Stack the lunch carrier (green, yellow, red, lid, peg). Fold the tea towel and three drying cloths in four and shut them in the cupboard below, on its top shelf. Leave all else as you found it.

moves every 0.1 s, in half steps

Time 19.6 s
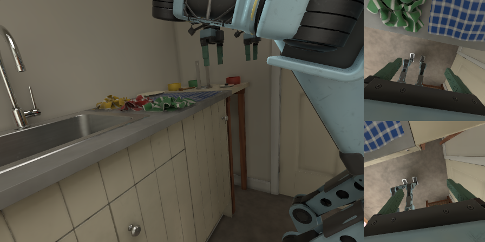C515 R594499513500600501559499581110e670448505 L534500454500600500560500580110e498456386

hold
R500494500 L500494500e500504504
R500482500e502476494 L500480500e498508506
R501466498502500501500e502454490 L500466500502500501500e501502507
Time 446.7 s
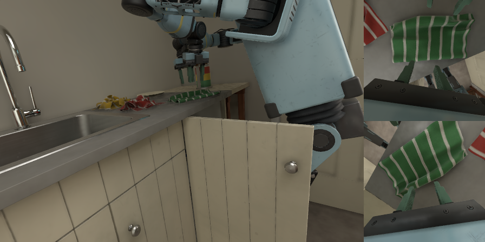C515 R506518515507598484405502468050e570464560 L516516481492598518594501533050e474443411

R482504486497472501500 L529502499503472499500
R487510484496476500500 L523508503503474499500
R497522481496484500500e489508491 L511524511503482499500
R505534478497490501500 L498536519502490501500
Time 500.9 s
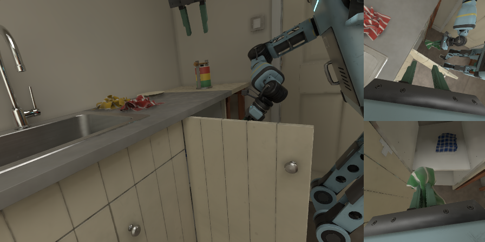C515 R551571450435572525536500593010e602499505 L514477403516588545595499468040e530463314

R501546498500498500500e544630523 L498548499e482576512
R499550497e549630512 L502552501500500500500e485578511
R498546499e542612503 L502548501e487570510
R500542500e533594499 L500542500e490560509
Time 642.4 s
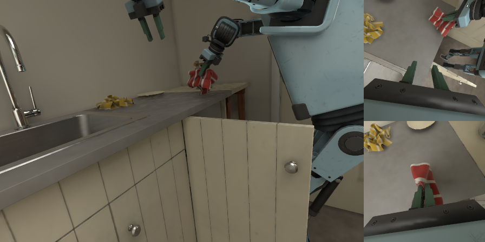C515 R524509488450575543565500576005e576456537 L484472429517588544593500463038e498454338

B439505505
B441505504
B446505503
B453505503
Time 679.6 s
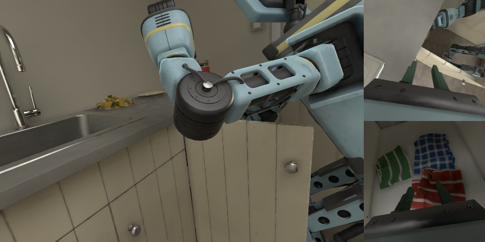C515 R503616505445573539558500582058e608574504 L501514413517588544593500464038e506516333

R518510529500508500508
R518512529500508500500
R518514529500510500508
R516516529500510500500e511500509
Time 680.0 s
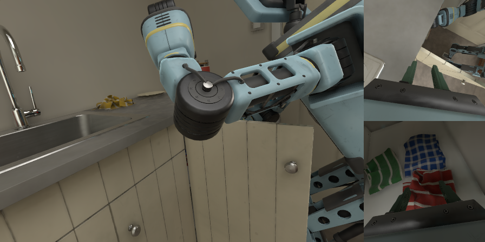C515 R507619512447573543563500578074e611575506 L501514413517588544593500464038e506517333

R516518524500508500500e511500509
R510522517
R504526510500502500500
R499526506
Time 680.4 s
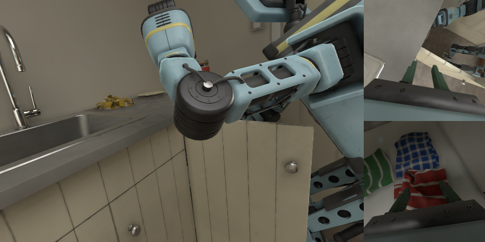C515 R509623516449573545566500575074e612575507 L501514413517588544593500464038e506516333

R498526504
R497526501
R497522501
R499514502
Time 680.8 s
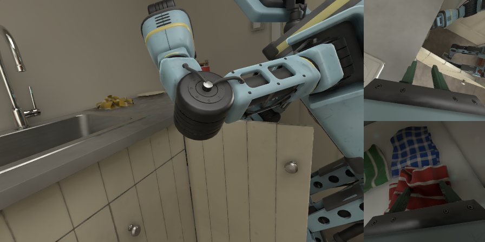C515 R509629516449573545566500575074e612576505 L501514413517588544593500465038e506516333

R499508502
R500504500
hold
hold
hold
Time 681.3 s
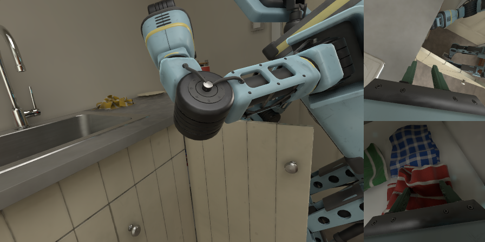C515 R509630517449573545566500575074e611576505 L501514413517588544593500465038e506516333

R500504500
R500508500
R500510500
R500510500
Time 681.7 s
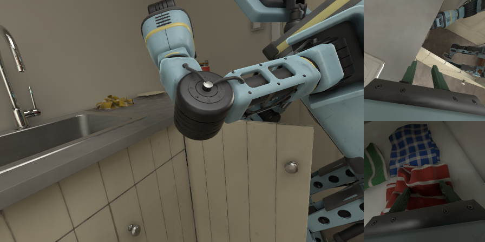C515 R508631517449573545566500575074e611576504 L501514413516588544593500464038e506516333

R500514500
hold
hold
R503512499498500499490
R503510499498500499490
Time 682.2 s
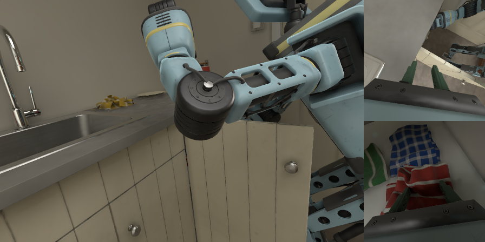C515 R508631517448573545566500575071e611576504 L501514413516588544593500464038e506516333

R502510501499500497500
hold
R502510501499500497492
hold
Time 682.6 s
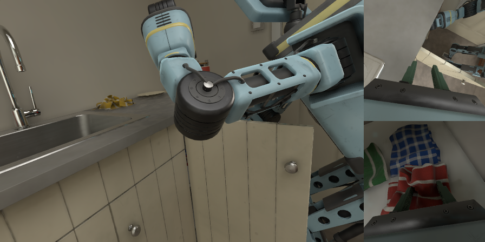C515 R508631516448573545566500575061e611576504 L501514413516588544593500465038e506516333

R504512502
hold
R504510502498500499492
hold
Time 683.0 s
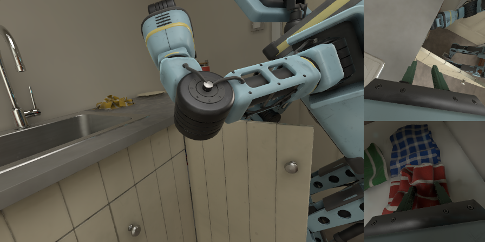C515 R508631516448573545566500575050e611576504 L501514413516588544593500465038e506516333

hold
R502512501
R502512501499502497493
hold
R504510502499500497490
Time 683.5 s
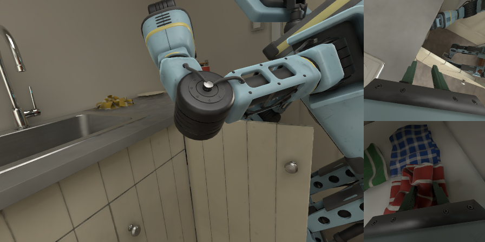C515 R508631517448573545566500575043e611576504 L501514413516588544593500464038e506516333

R504510502499500497490
R503510499499500497503
R503512499
R504512502498500499490
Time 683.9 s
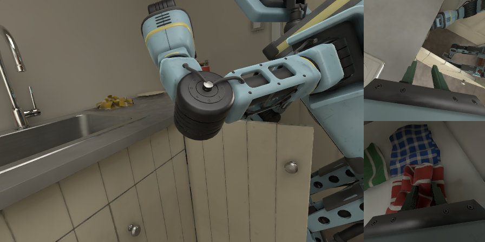C515 R508631516448573545566500575036e611576504 L501514413516588544593500464038e506516333

R504510502498500499490
R504512502499500497490
R503512499499500497503
R503510499499500497493
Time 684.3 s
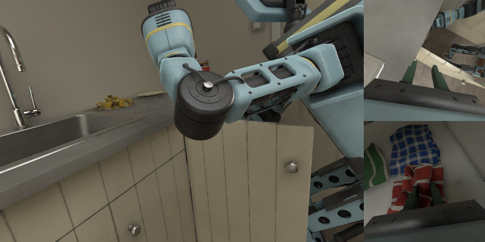C515 R508631517448573545566500575030e611576504 L501514413516588544593500465038e506516333

R504510502499502497490
R504512502
hold
R502510501499500497490
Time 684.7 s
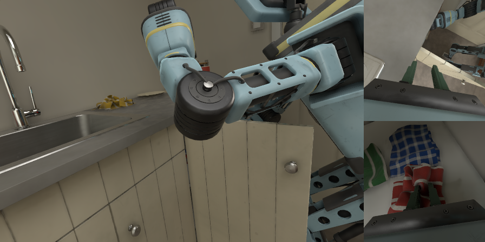C515 R508631517448573546566500575021e611576504 L501514413516588544593500464038e506516333

R502510501499500497490
R503512499499500497495
hold
R502510501498500499495
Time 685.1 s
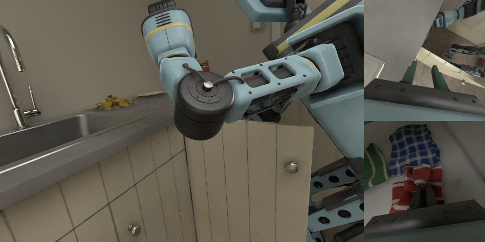C515 R508631517449573546566500575010e611576504 L501514413516588544593500464038e506516333

R502510501498500499495
hold
R504512502
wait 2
R502504501
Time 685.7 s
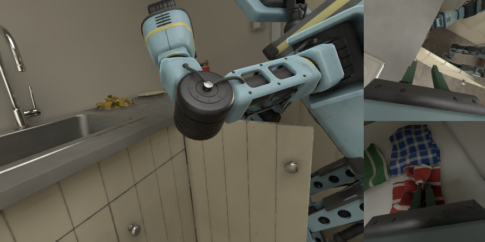C515 R508631516448573545566500575007e611576504 L501514413516588544593500465038e506516333

hold
R503500499
R505490498
R503482499
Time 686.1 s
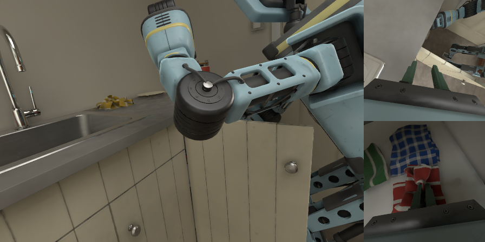C515 R509629516449573545566500575007e612576504 L501514413517588544593500464038e506516333

R501476498501500498500
R501476498
R500474496
R501474492
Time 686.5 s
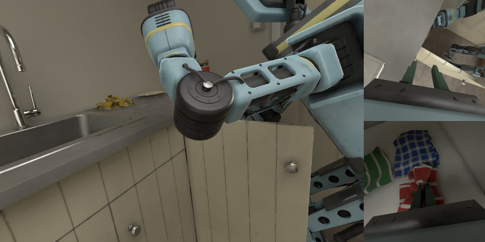C515 R509624515450573545566499575007e612576505 L501514413517588544593500464038e506516333

R503472488500498500500
R508468477501494503500
R510464467503490503500
R514464456503488503500
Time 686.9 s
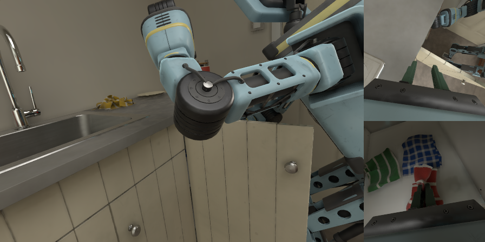C515 R510617511447572544563499578007e615577506 L501514413517588544593500464038e506516333

R519466451503488503500e520504509
R526474448501488503500
R530482445499488502500
R536488441500490500500
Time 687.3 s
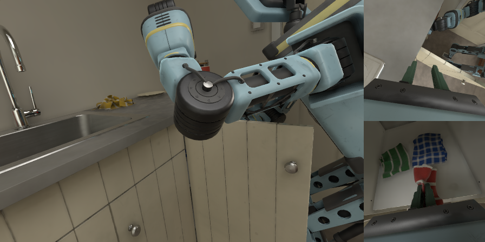C515 R517611498441571539555500584007e620578507 L501514413517588544593500464038e506516333

R539490440500492500500
R539492438498492499500
R540492441498490499500e521510492
R540492441501490498500e520508493
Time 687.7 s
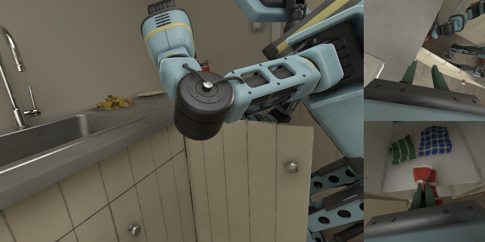C515 R526609485439571535549500587007e625581504 L501514413517588544593500464038e506516333

R542494442501492498500e520510489
R542492442498492499500
R546492443497492497500
R546494448497494497500
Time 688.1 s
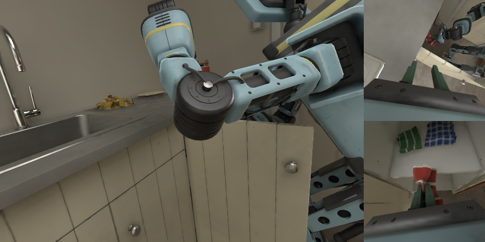C515 R536608472438573530544500590007e630584501 L501514413517588544593500465038e506516333

R549494447499494497500e520510483
R549492447499494497500e518508484
R548494449499494497500e519508482
R545494452499496497500e517508481
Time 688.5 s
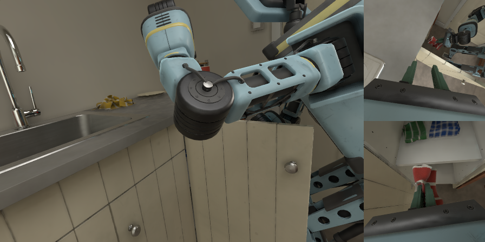C515 R546606461439574527540500592007e634586497 L501514413517588544593500464038e506516333

R538494457499496497500
R526498470499496497500
R514500487
R507500494
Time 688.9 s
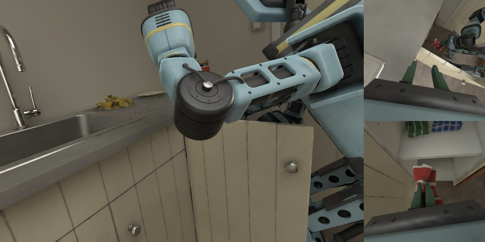C515 R551606456439575526539500592007e637587494 L501514413517588544593500464038e506516333

hold
hold
hold
hold
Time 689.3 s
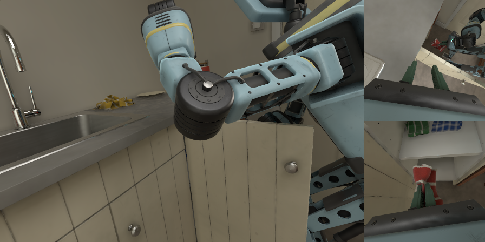C515 R552606456439575526539500592007e637587494 L501514413517588544593500464038e506516333

hold
hold
hold
hold
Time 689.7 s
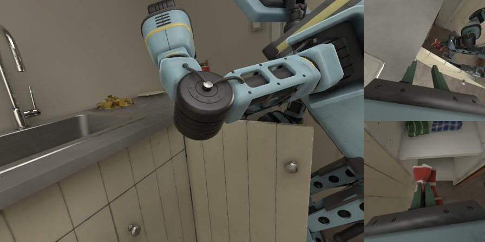C515 R552606456439575526539500592007e637587494 L501514413517588544593500464038e506516333

hold
hold
hold
hold
R500496500 L500498500
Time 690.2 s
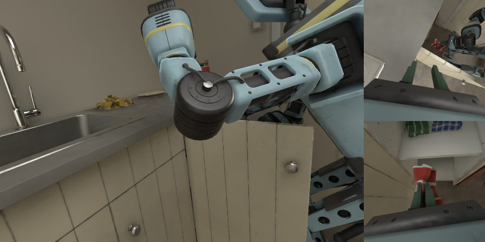C515 R552606456439575526539500592007e637587494 L501514413517588544593500465038e506516333

R498488499e499490502 L500488500e499496506
R497476501e498476504 L500476500e501486509
R499466502e498464504 L500464500e501474507
R500456500e499460502 L503454499e501466509
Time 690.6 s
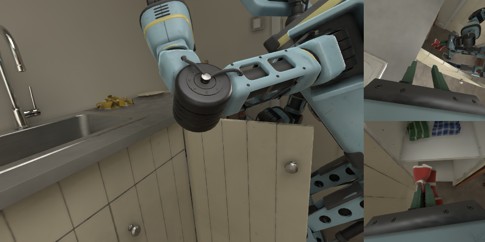C515 R551599456439575526539500592007e636583494 L501507413516588544593500464038e506513335

R500446500e498458499 L502446501e499460513
R500448500e497458501 L500448500501500503500e501460509
R497452501e497458501 L500450500e501458507
R498460499501498503500e499458502 L500460500500500500500e503462503
